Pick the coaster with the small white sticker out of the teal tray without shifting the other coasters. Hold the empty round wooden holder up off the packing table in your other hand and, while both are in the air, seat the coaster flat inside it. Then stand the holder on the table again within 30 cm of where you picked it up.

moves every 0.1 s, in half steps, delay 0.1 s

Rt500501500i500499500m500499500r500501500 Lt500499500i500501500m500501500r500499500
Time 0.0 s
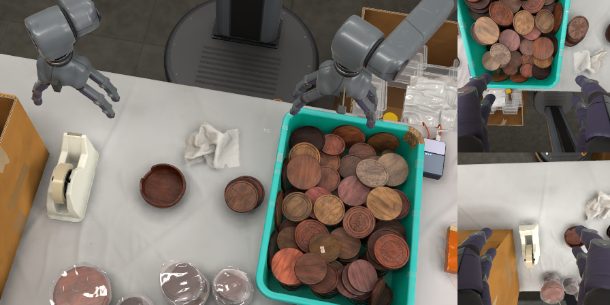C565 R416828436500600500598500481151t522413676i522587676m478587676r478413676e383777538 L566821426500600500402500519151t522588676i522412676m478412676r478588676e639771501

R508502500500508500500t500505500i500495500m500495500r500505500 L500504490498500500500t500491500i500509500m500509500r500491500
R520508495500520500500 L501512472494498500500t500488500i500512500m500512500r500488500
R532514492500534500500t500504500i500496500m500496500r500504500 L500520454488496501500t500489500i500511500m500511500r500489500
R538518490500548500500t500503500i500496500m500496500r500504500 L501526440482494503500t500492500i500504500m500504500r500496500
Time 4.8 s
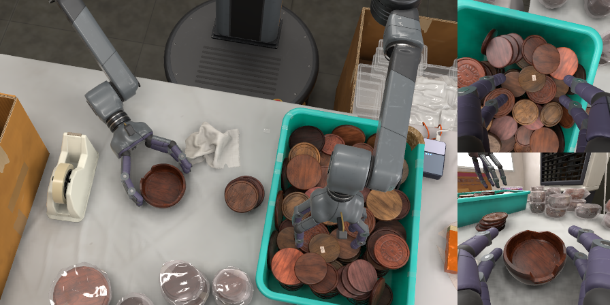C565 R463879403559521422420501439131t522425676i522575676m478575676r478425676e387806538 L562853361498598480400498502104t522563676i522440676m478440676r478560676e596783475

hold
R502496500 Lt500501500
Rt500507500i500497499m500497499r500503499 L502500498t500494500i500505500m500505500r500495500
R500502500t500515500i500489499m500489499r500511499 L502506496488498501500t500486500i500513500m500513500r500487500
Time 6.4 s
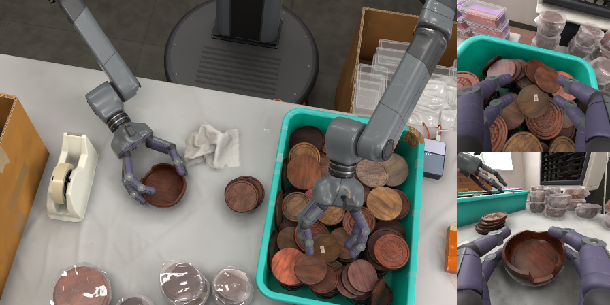C565 R464879403559521422420500440073t522447677i522539675m478565676r478435676e387806538 L564860356491568427401490502082t522551676i522450676m478450676r478550676e627787490

Rm500491500r500509500 L500518500
Rm500490501r500511501 L500516500
Rm500488501r500512501 L500512500
Rm500487501r500513501 L500508500
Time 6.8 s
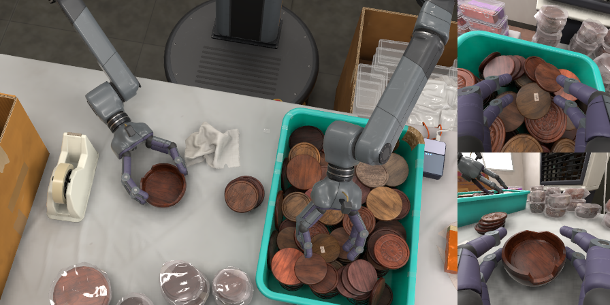C565 R464879403559521422420500440098t522441676i522559676m478565675r478435675e387806538 L564863356491568428401490502082t522551676i522450676m478450676r478550676e626788489

Rm500486500r500514500 L500506498
Rm500485500r500516500 L500506500
Rm500484500r500517500 L500504500
Rm500482500r500518500
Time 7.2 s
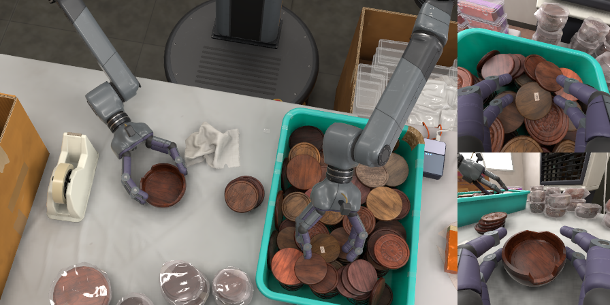C565 R464879404559521422420501440098t522441676i522559676m478565675r478435675e387806538 L564865356491568427401490502082t522551676i522450676m478450676r478551676e625789489

Rm500481500r500519500
Rm500480500
Rm500479500r500521500
Rm500478500r500522500 Lt500496500i500504500m500504500r500496500
Rm500477500r500523500 Lt500488500i500512500m500512500r500488500
Rm500476500r500524500 Lt500488500i500512500m500512500
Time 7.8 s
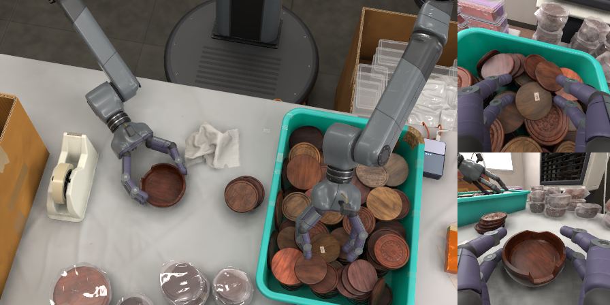C565 R463879404559521422420501440098t522441676i522559676m478565675r478435675e387806538 L564865356491568428401490502079t522549676i522451676m478451676r478549676e625789489

Rm500475500r500525500 Lt500488500i500512500m500512500r500488500
Rm500473500r500526500 Lt500501500i500501500m500503500r500497500
Rm500472500r500527500 Lt500500499i500503499m500508499r500492499
Rm500471500r500528500 Lt500501499i500502499m500510498r500490498
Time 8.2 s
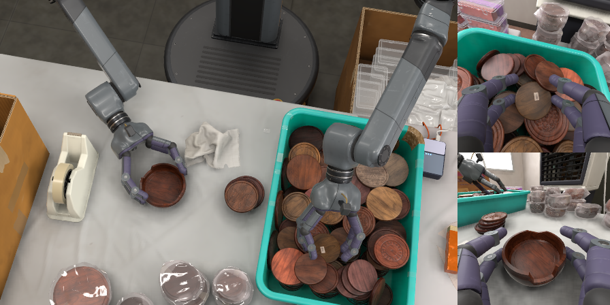C565 R464879404559521422420500440098t522441676i522559676m478565675r478435675e387806538 L564865356491568428401490502058t522539676i522462676m478455676r478545676e625789489

Rm500470500r500529500
Rm500470499r500530499 Lt500499500i500502500
Rm500469499r500531499 Lm500509499r500490499
Rm500468499r500532499 Li500501500
Rm500467499r500533499
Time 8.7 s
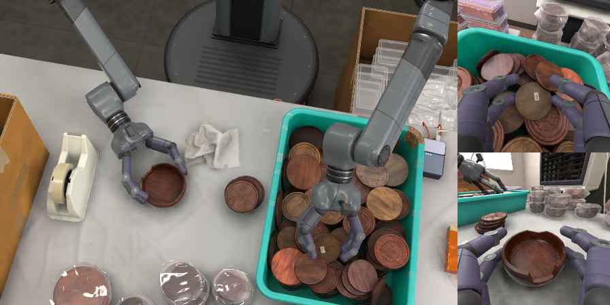C565 R464879403559521422420501440098t522441676i522559676m478564676r478435675e387806538 L564865356491568428401490502054t522538675i522465675m478456676r478545676e625789489

Rm500466498r500535499
Rm500465498r500536498
Rm500464498r500537498
hold
Rm500463497r500538497
Rm500462497r500539497
Rm500461497r500540497
Rm500460496r500541496
Rm500459496r500542496
Rm500458496r500543496
Rm500457496r500544496
Rm500457495r500545495
Rm500456495r500546495
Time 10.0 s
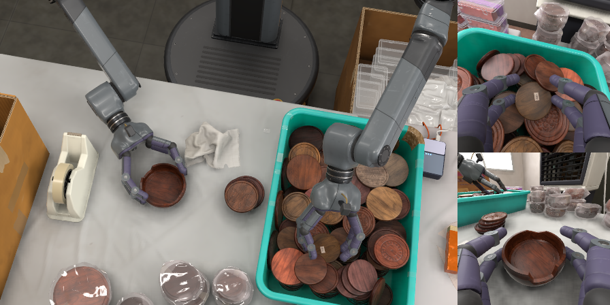C565 R464879403559521422420501440098t522441676i522559676m478564675r478436675e387806538 L564865356491568428401490502054t522538675i522465675m478456676r478545676e625789489

Rm500455495r500547495
Rm500454494r500547494
Rm500453494r500548494
Rr500549494
Rm500452494
hold
Rm500451494
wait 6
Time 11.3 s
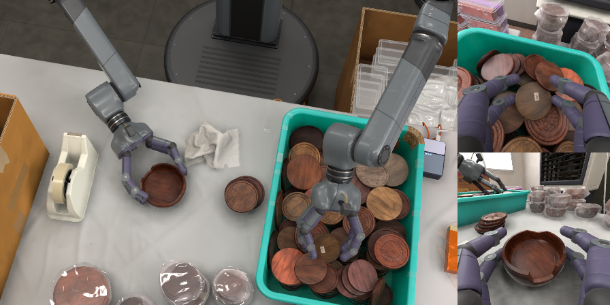C565 R464879403559521422420501440098t522441676i522559676m478564676r478436676e387806538 L564865356491568428401490502054t522538675i522465675m478456676r478545676e625789489

hold
hold
hold
hold
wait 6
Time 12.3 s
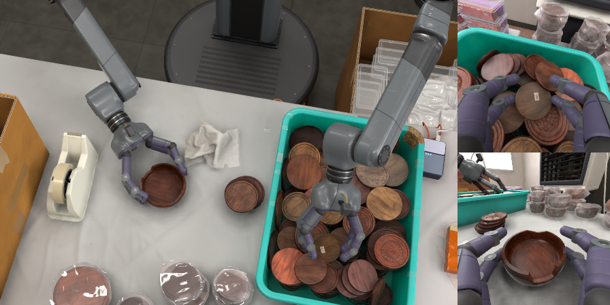C565 R464879403559521422420501440098t522441676i522559676m478564676r478436676e387806538 L564865356491568428401490502054t522538675i522465675m478456676r478545676e625789489

hold
hold
hold
hold
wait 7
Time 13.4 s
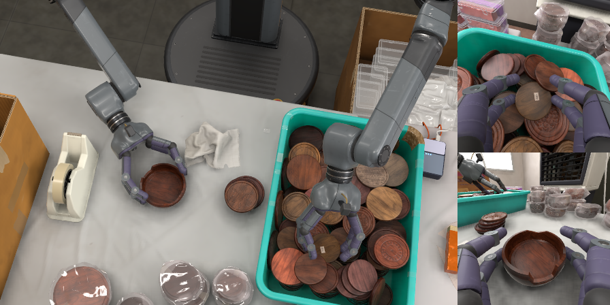C565 R464879403559521422420501440098t522441676i522559676m478564676r478436676e387806538 L564865356491568428401490502054t522538675i522465675m478456676r478545676e625789489

hold
hold
hold
hold
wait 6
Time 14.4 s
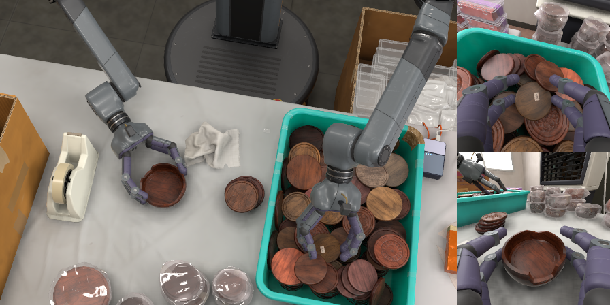C565 R464879403559521422420501440098t522441676i522559676m478564676r478436676e387806538 L564865356491568428401490502054t522538675i522465675m478456676r478545676e625789489

hold
hold
hold
hold
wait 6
